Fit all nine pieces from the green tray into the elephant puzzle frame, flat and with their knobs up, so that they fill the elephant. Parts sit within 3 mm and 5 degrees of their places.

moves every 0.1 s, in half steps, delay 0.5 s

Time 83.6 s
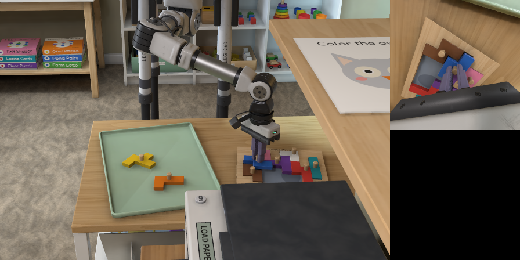C530 R549713583500600500437500578011e468634623

R498508500
R498506500
R498506500
hold
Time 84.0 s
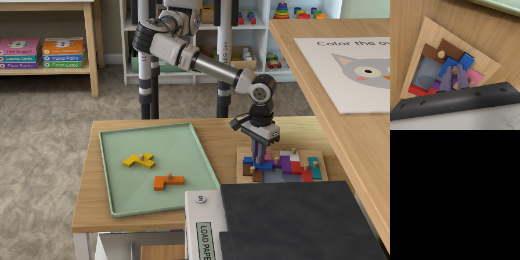C530 R549715583500600500437500578011e469635623

hold
hold
hold
hold
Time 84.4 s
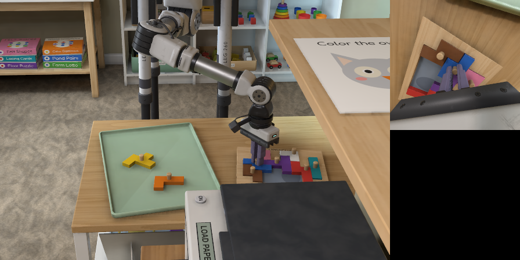C530 R548716583500600500437500578011e468636623

hold
hold
hold
R500500502500500500510
R500500502500500500509
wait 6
R500494500
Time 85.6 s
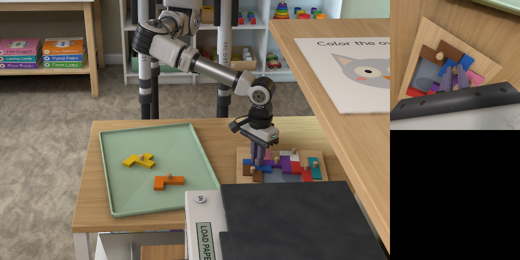C530 R548716584500600500437500578022e468636623

R500484500500500500507
R500464500
R498446499
R486440495
R471448493
R445468485
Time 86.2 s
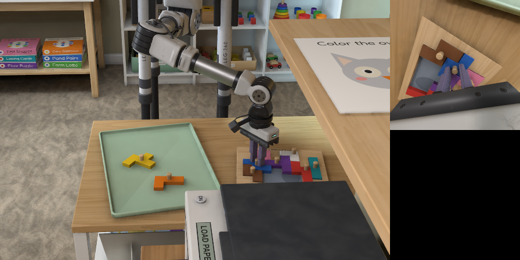C530 R548715584500600500437500578020e468635623

R421484478
R401496473
R392498469
R387500468
